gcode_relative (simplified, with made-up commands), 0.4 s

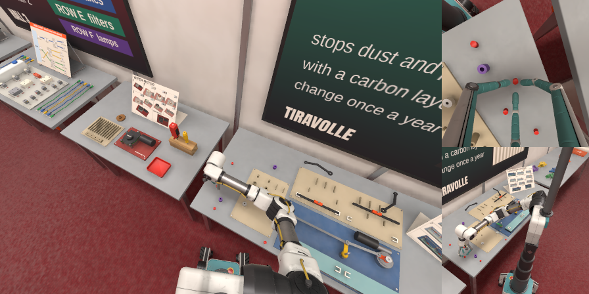R 525 92 35, 0 0 -100, 97 26 0, 27, tips 0 -20 200, 17 10 200, -17 10 200. Base. Camera 48 6 1179, 55 7 -83, 13 -99 0

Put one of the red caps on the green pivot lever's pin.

G91 G1 X-1.4 Y1.6 Z-13.0 A-0.4 B0.0 C0.0 S27.4
